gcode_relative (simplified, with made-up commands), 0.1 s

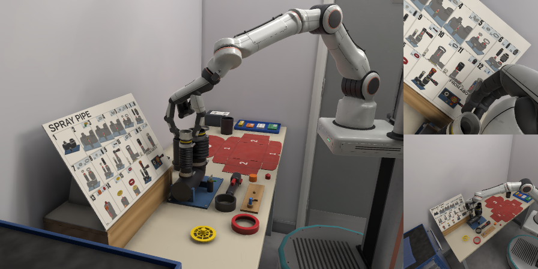R 736 377 251, -1 2 -100, 99 -10 -2, 38, tips 21 37 176, 34 95 178, 9 96 177, -14 60 80, -31 59 72. Base. Camera 563 1388 586, 11 -94 -32, -99 -12 1

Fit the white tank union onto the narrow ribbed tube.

G91 G1 X0.0 Y0.0 Z-3.9 A0.0 B0.0 C0.0 S22.9
